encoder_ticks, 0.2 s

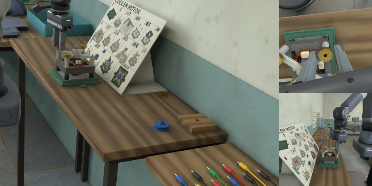R joints -41 36 91 0 53 -151, 391 292 938, 0 0 -100, -20 98 0, 35. Torso joints 518. Camera -128 -1303 1442, 45 81 -37, 89 -44 10
1578,2455,3082,2050,2654,335,35,518

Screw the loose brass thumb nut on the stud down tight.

1579,2455,3082,2049,2655,336,0,518
